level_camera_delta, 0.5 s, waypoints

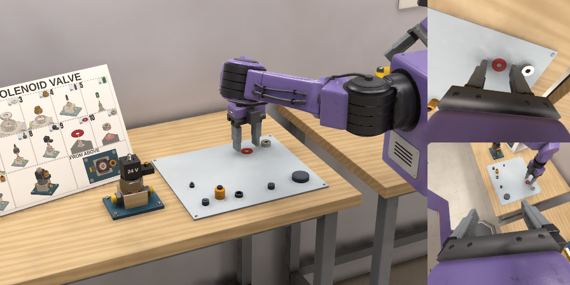R 420 609 1548, -74 67 -5, -18 -14 97, 94. L 75 911 1749, 0 100 0, 87 0 49, 50. Base. Camera 1782, -1 46 89, 100 2 0

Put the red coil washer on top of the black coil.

R500500500 L500514500500500500500 B500500500
